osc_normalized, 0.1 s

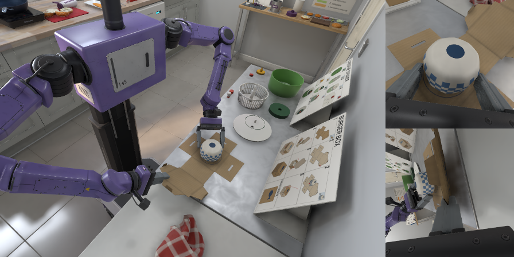R 411 -135 61, 24 83 -51, 0 -53 -85, 1. L 438 123 38, 54 -61 -58, -75 -66 0, 93. Base. Camera 716 -426 747, -40 58 -71, 77 63 8

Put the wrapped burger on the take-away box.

[0.000, 0.000, 0.000, 0.000, 0.000, 0.000, 0.99, 0.003, 0.010, -0.017, 0.000, 0.000, 0.000, -0.84, 0.000, 0.000, 0.000]
